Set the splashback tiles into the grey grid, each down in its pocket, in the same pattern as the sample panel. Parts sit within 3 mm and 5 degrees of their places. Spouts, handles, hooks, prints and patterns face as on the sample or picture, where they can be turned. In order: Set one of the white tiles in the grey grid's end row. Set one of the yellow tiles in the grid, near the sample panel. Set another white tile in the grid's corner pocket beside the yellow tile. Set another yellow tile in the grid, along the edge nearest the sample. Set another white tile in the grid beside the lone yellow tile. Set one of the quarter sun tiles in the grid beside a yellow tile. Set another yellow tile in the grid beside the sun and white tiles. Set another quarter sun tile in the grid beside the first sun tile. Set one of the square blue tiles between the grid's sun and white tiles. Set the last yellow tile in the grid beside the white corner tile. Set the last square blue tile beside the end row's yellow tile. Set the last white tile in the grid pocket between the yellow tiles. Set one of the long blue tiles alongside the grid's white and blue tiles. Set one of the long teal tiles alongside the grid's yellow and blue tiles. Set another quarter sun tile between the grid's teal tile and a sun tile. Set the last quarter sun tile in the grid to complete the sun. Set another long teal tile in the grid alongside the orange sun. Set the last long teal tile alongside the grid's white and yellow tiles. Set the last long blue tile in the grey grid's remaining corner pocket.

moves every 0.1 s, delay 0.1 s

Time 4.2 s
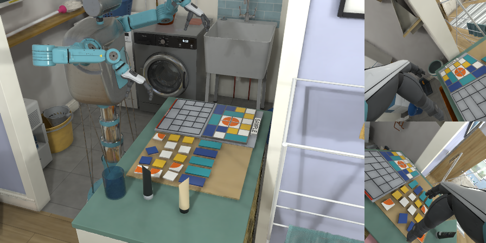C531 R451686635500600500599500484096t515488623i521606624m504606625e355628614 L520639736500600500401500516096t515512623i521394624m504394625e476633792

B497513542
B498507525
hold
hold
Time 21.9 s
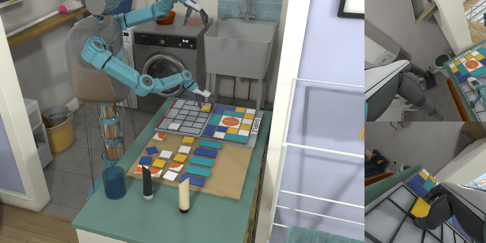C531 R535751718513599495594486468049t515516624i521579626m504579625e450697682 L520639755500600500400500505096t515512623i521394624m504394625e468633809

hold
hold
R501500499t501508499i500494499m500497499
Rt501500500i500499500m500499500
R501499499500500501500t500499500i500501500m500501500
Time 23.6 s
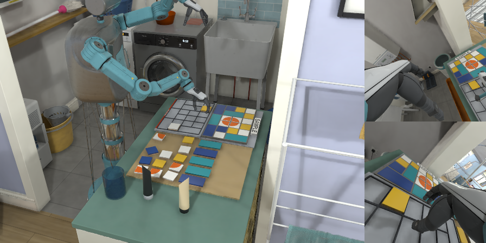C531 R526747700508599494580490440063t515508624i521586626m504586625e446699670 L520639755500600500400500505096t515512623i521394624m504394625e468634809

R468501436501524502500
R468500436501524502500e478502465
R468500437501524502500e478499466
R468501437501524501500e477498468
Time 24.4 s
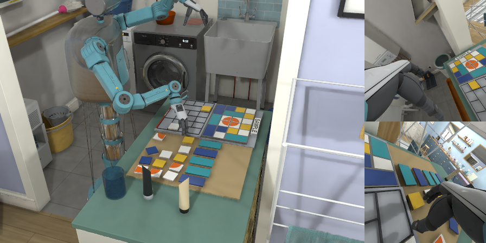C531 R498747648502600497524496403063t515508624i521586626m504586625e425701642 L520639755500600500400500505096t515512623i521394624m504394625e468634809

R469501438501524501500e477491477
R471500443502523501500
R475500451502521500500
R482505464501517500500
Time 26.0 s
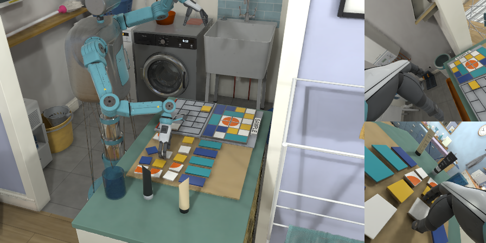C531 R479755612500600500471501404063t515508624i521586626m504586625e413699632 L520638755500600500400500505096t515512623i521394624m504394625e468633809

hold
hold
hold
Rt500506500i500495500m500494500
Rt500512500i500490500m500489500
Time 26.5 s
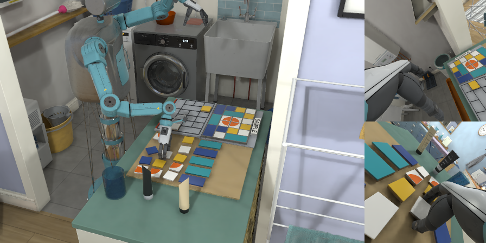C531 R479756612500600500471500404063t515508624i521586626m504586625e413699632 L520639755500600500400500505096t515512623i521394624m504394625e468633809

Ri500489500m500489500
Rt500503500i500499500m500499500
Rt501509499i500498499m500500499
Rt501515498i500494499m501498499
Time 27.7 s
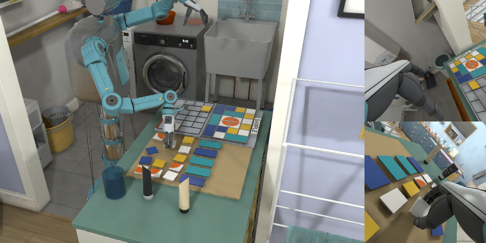C531 R485746625499600499491499400049t515515625i521579625m504579626e416698632 L520639755500600500400500505096t515512623i521394624m504394625e468633809

R531499563499478500500
R531499563499478500500
R531499563499479500500
R531500563499479500500t500516497e528502532
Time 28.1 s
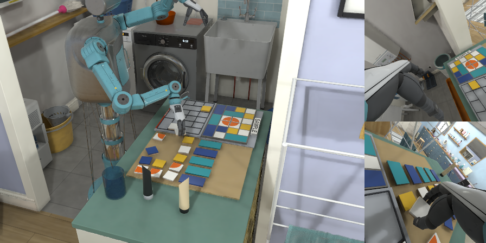C531 R498745650499600497522497403049t515515625i521579625m504579626e426701642 L520638755500600500400500505096t515512623i521394624m504394625e468633809

R531500564499479500500e527499533
R531500563499479500500e526498535
R531500563499479500500e524497536
R531500563499478499500e523495537
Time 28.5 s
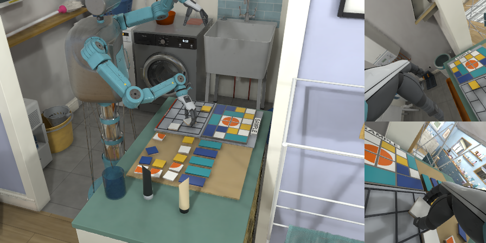C531 R512746676500600494550495414049t515515624i521579625m504579626e438701656 L520639755500600500400500505096t515512623i521394624m504394625e468633809

R530499563499478499500e521492539
R530499563499479499500e520489541
R531499563500479499500
R531500562500478499500
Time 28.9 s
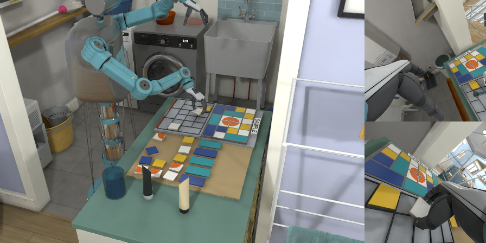C531 R525745702503600493574493433049t515515624i521579625m504579626e447698673 L520638755500600500400500505096t515512623i521394624m504394625e468633809

R529500559500479499500
R525501554499480499500e511479543
R520500543500482499500e510477534
R515500529500486499500e507481523
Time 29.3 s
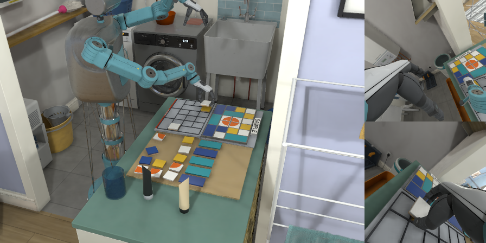C531 R537746725505600492590492458049t515515624i521579625m504579626e454690692 L520639755500600500400500505096t515512623i521394624m504394625e468633809

R509501516501492499500e504488514
R504505506e501495507
R501506501e500498503
R500505500e500499501
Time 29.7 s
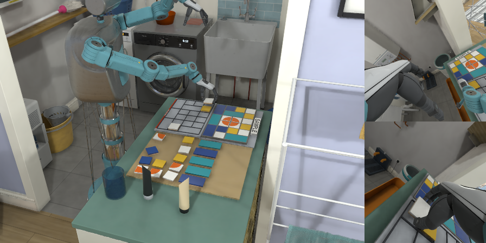C531 R540747731507600493594491467049t515515624i521579625m504579626e456685699 L520638755500600500400500505096t515512623i521394624m504394625e468633809

R500502500e501498500
R500501500500500500500
hold
hold
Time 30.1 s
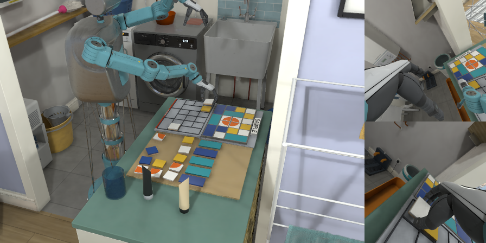C531 R540748731507600493594491467049t515515624i521579625m504579626e456684700 L520639755500600500400500505096t515512623i521394624m504394625e468633809

R500504500499499500500
R500508500
R499509501499499500500
R499507501500499500500
R499504501502499499500t499516498i501490499e501500495
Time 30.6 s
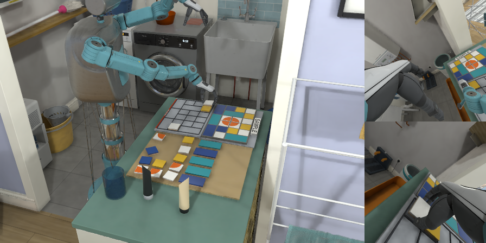C531 R540750731507599492594491468049t515515624i521579625m504579626e455685702 L520639755500600500400500505096t515512623i521394624m504394625e468633809

R499503501504500498500e502501487
R499501500504500499500
hold
hold
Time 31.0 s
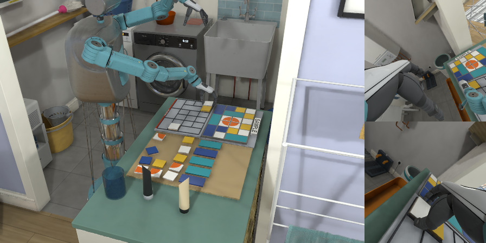C531 R540752732509600496595490469049t514515624i522579626m504579626e456685699 L520639755500600500400500505096t515512623i521394624m504394625e468634809

hold
Rt501509499i500495499m500497499
Rt501500500i499500500m500499500
R501500500500500501500t500499500i500501500m500501500
Rt500499500i500502500m500502500
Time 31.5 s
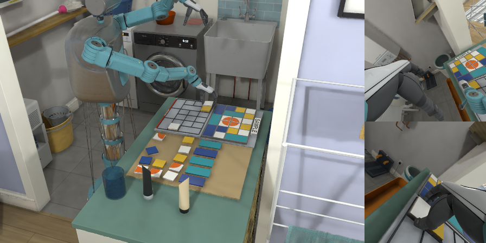C531 R540752732509600497595491469050t514514624i522579625m504579626e456685698 L520638755500600500400500505096t515512623i521394624m504394625e468634809

R500498500t500498500i501502500m500503500
R500496500500500501500t500498500i500503500m500503500
R500491499t500492500i500507500m500507500
R500487498t501491500i499508500m500508500
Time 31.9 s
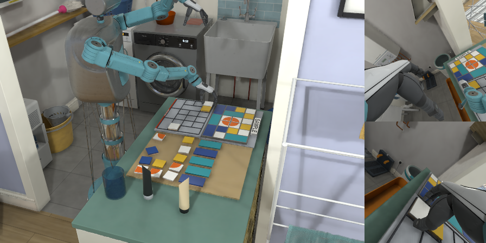C531 R540751732507600497595492469055t514512624i522582625m504582626e456685699 L520639755500600500400500505096t515512623i521394624m504394625e468634809

R497490491t501493500
R494495482
R489499468501500501500e500503454
R485500457e497503443
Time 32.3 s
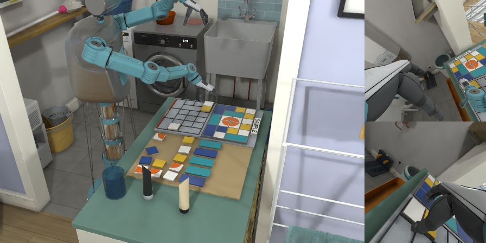C531 R539747729507600497595492469071t515504625i521589626m504590626e457685691 L520639755500600500400500505096t515512623i521394624m504394625e468634809

R482501447501499502500e491503437
R480501442e486502437
R479500440500499502500e481499439
R478500440500499502500e478497443
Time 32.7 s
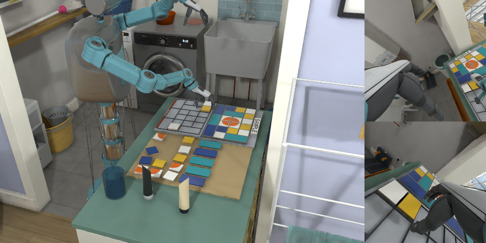C531 R532747711506600498595494470071t515503625i521589626m504590626e453686666 L520639755500600500400500505096t515512623i521394624m504394625e468633809

R479500441e475494447
R480500440501500502500e472491451
R479501440501499502500e470490455
R479500440e469488459
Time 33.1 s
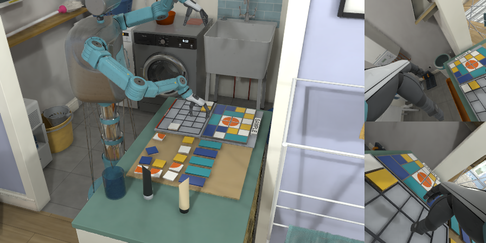C531 R523747687504600498595496471071t515503625i521589626m504590626e443683644 L520639755500600500400500505096t515512623i521394624m504394625e468633809

R479500441500499501500
R480500442501500502500
R482500446501500502500
R484501453
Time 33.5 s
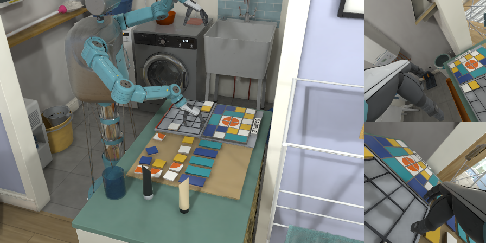C531 R513747659502600500596498472071t515503625i521589626m504590626e429678628 L520639755500600500400500505096t515512623i521394624m504394625e468633809

R488505466500499501500
R492510477
R497511488
R499509497
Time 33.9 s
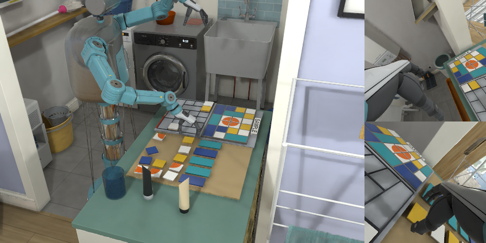C531 R507749644500600500596500472071t515503625i521589626m504590626e421675622 L519638755500600500400500505096t515512623i521394624m504394625e468633809

R500506501
R500504501
R500502500
hold
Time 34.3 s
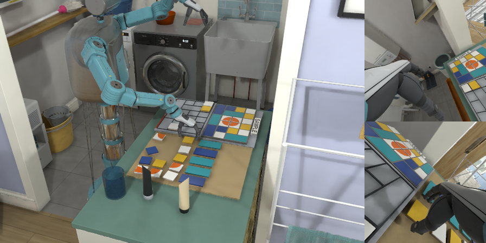C531 R507752643500600500596500472071t515503625i521589626m504590626e421676622 L520639755500600500400500505096t515512623i521394624m504394625e468633809

hold
R500508500t500502500i500498500m500497500
R500515500t500508500i500492500m500492500
R500513500t500511500i500488500m500488500
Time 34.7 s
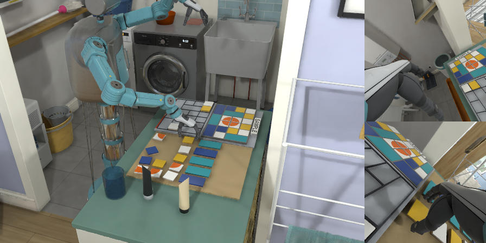C531 R507753643500600500596500472071t515504625i521589625m504590626e421677623 L520638755500600500400500505096t515512623i521394624m504394625e468633809

Rt500511500i500489500m500488500
Rt500510500i500495500m500494500
R500499500t500499500i500499500m500499500
R500493500t501505499i500496499m500498499
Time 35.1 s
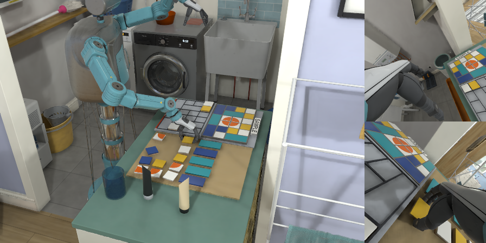C531 R507756643500600500596500472051t515513625i521578626m504578626e421679623 L520639755500600500400500505096t515512623i521394624m504394625e468633809

R501486501t501511499i500492499m500496499e500490496
R503480508t501516498i500490499m501495499
R506479516499500499500
R510481529498501499500t501517497i499488498m500493498
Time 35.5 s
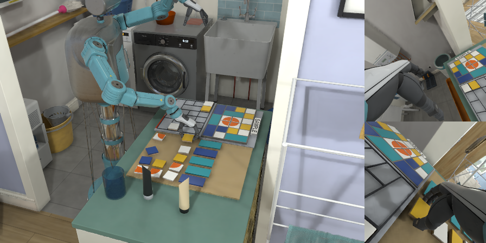C531 R507752644500600500596500472049t515513625i521577625m504578626e422676623 L520639755500600500400500505096t515512623i521394624m504394625e468634809

R514486539498501498500m500492498
R519491548498501498500t501516498
R520496553498501498500m500493499
R520499555498502498500e532513534
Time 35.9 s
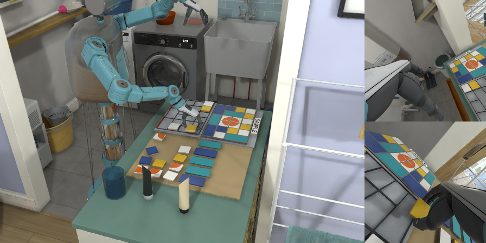C531 R512746656502600498596497471048t515514624i521577625m504577625e429678628 L520638755500600500400500505096t515512623i521394624m504394625e468633809

R520500554498502497500e531511537
R518500549e527509536
R516500543499501498500e522508533
R511500531499501498500e516506526
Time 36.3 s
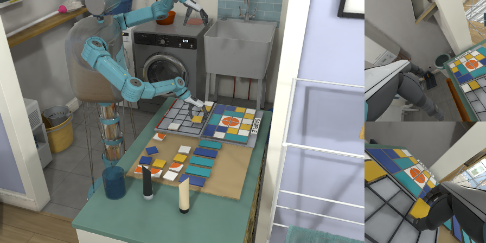C531 R522745680506600495595493469049t515513624i521576625m504577626e442683642 L520638755500600500400500505096t515512623i521394624m504394625e468633809

R507500521499501498500e510503518
R504502510
R501505503
R500506499
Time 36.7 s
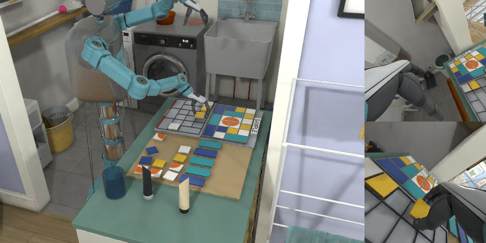C531 R526746690508599493594490468049t515513624i521576625m504577626e447685651 L520638755500600500400500505096t515512623i521394624m504394625e468633809

R500504500
hold
hold
hold
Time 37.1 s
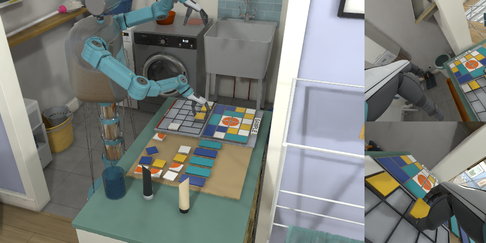C531 R526747690508599493594490468049t515513624i521576625m504577626e447686651 L520639755500600500400500505096t515512623i521394624m504394625e468633809

R501504499499500500500
R502508499
R502509500t500518498i500490499
R500507501
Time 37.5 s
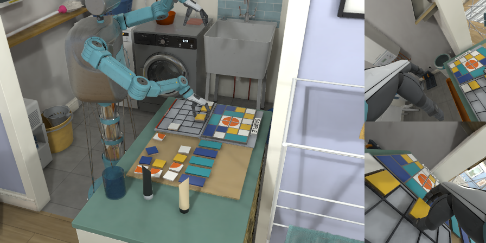C531 R526750690508599492594490468049t515513624i521576625m504577626e447686652 L520639755500600500400500505096t515512623i521394624m504394625e468633809

R499505501502500499500
R498503501504499499500
R498500500504499499500
R499500500
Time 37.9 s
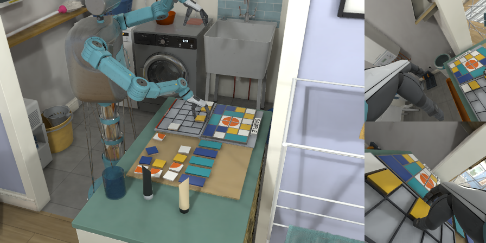C531 R526751690509599495594490469049t514513624i521577626m504577626e446688652 L520639755500600500400500505096t515512623i521394624m504394625e468633809

hold
hold
hold
Rt500508499i500494499m500497499
R501500500t499500500i500499500m500499500
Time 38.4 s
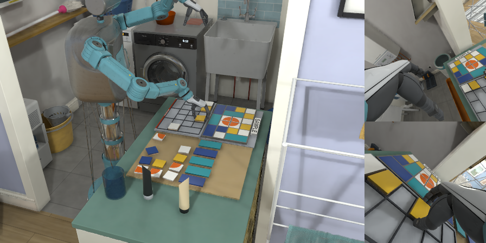C531 R526751690509600497594490469049t515513625i521577626m504577626e445688651 L520639755500600500400500505096t515512623i521394624m504394625e468633809

R501500500500500501500t500499500i500501500m500501500
Rt500499500i500502500m500502500
R500499500t500499500i500503500m500503500
R500497500500500501500t500498500i500503500m500503500
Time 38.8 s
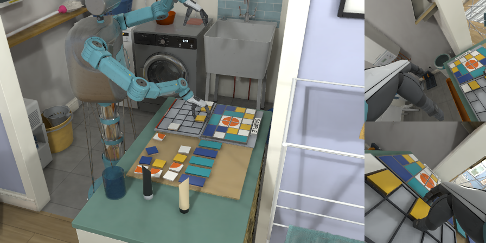C531 R526752690508600497595491469052t514511625i521578626m504579626e446688651 L520639755500600500400500505096t515512623i521394624m504394625e468633809

R500491500t501494500i500507500m500507500
R499486498t501497500
R497489491
R494495481501500501500
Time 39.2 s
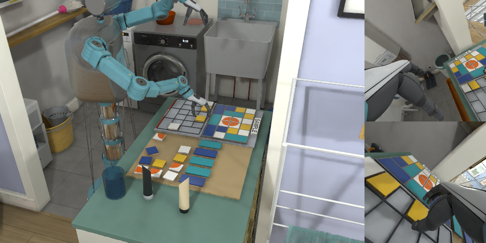C531 R526748690507600497595492469063t515507625i521585626m504586626e446686650 L520639755500600500400500505096t515512623i521394624m504394625e468633809

R489499466
R485500453501499502500e479489465
R481501444e473486461
R480500439501499502500e469485461
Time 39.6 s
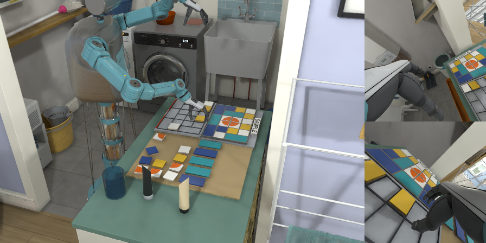C531 R521747675506600498595494469064t515507625i521586626m504586626e440684640 L520639755500600500400500505096t515512623i521394624m504394625e468633809

R479500437501499502500e466485464
R478500436500499502500e466483468
R478500436500499502500
R479500438501499502500
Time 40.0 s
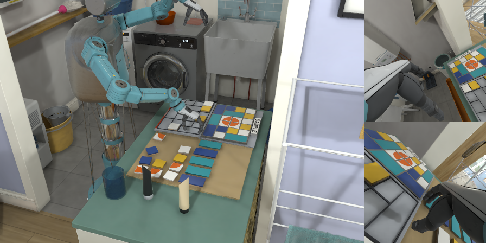C531 R512747652504600499595496470064t515507625i521586626m504586626e426677626 L520638755500600500400500505096t515512623i521394624m504394625e468633809

R481500443501499502500
R484501450
R488505463500499501500
R492510476500500501500
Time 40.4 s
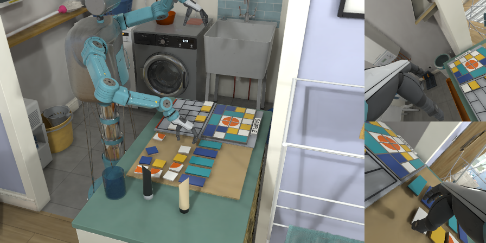C531 R503747626501600500596499472064t515507625i521586626m504586626e414671618 L520639755500600500400500505096t515512623i521394624m504394625e468633809

R496511488500500501500
R499509496
R500506500
R500504501
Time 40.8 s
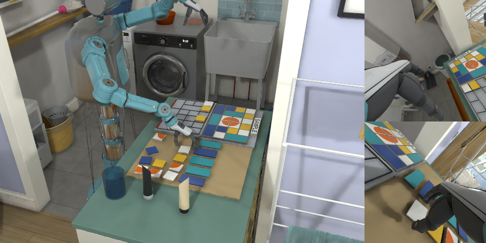C531 R501751622500600500596500472064t515507625i521586626m504586626e413671617 L520639755500600500400500505096t515512623i521394624m504394625e468633809

hold
hold
hold
R500507500
R500512500
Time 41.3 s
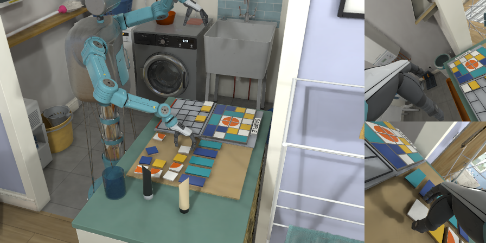C531 R501752622500600500596500472064t515507625i521586626m504586626e413672618 L520639755500600500400500505096t515512623i521394624m504394625e468633809

R500512500
R500507500
R500503500
hold
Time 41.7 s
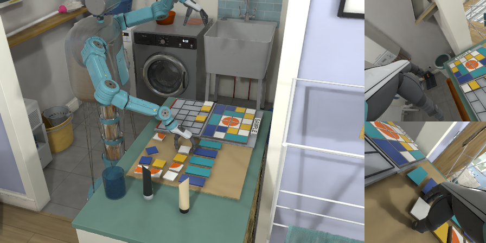C531 R501756622500600500596500472064t515507625i521586626m504586626e414674619 L520639755500600500400500505096t515512623i521394624m504394625e468633809

hold
Rt500506500i500496500m501494500
Rt500511500i500490500m501488500
Rt500512500i500489500
Rt500502500i500499500m500500499
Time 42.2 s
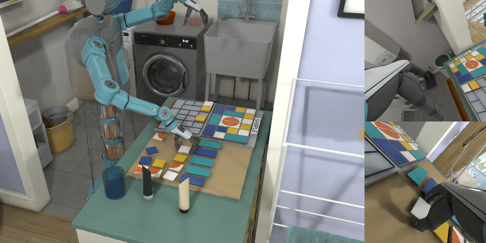C531 R501756622500600500596500472054t515512625i521582626m504581626e414674619 L520639755500600500400500505096t515512623i521394624m504394625e468633809

Rt500507499i500499499m500500498
Rt501514498i500495499m500498498
R500496500t501514498i500492499m500495499
R500489500t501515498i499489499m500492499
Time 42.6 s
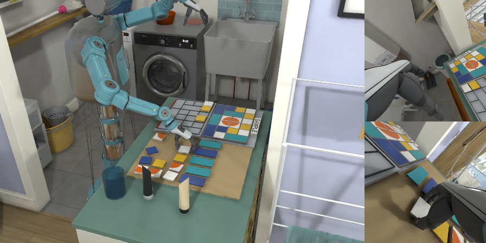C531 R501756622500600500596500472050t515515624i521580625m504580625e414674619 L520639755500600500400500505096t515512623i521394624m504394625e468633809

R502483505
R505480513t501515498m500492499
R509481526499501499500e506495501
R513483539498501498500
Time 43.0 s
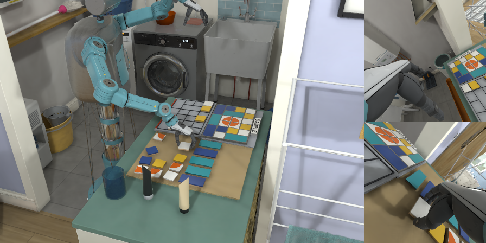C531 R502750624500600500596500472049t515515624i521579625m504579625e414672618 L520638755500600500400500505096t515512623i521394624m504394625e468633809

R516489550498501498500
R519495558498501498500
R521499562498501498500
R521500563498501498500e534517528
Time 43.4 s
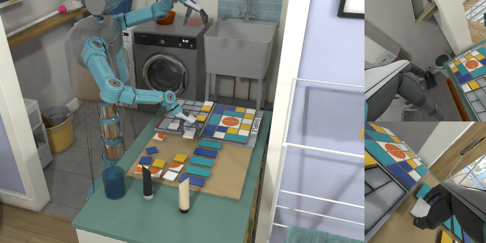C531 R509746643503600497596496471049t515515625i521579625m504579625e421675622 L520638755500600500400500505096t515512623i521394624m504394625e468633809

R519500559498501497500e533514530
R517499553498501497500
R514500543499501498500
R510500530499501499500t500516497i500490499
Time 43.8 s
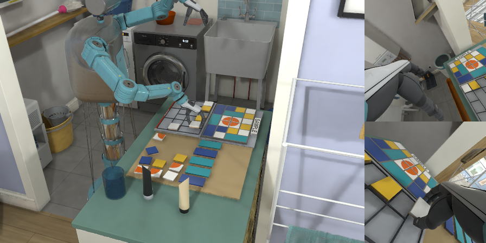C531 R517746665506600494595493470049t515515625i521579625m504579625e435681634 L520638755500600500400500505096t515512623i521394624m504394625e468633809

R506501517
R502504507500500499500
R500505501
R499505499
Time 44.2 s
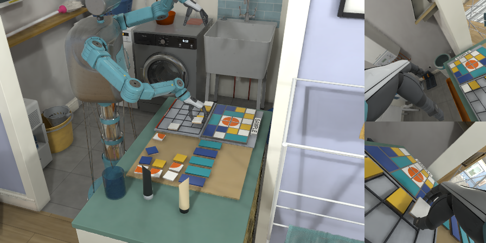C531 R521746676508599493594491469049t515515624i521579625m504579625e440684640 L520639755500600500400500505096t515512623i521394624m504394625e468633809

R500503500
hold
R500500500
hold
